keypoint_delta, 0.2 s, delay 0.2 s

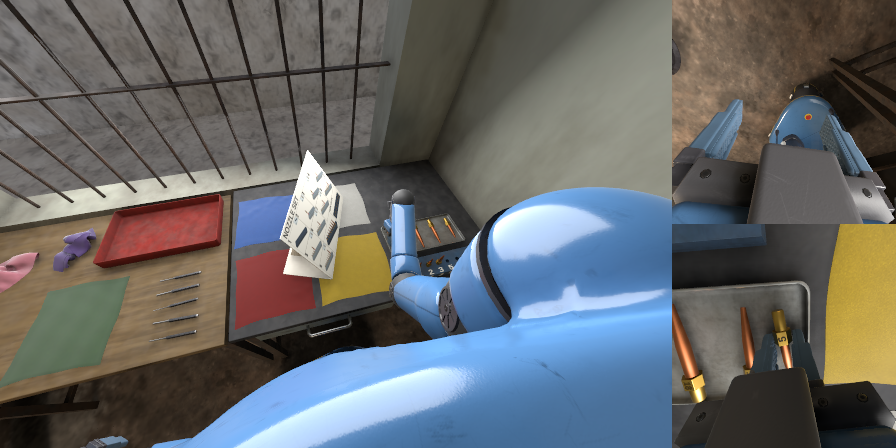R 241 801 489, 4 99 -13, -94 -1 -35, 21. L -562 778 -165, 0 100 0, 35 0 94, 94. Base. Head -25 54. Camera 1661, 0 81 58, 100 0 0

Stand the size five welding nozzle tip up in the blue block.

R503492499475501495514500509 B500500500
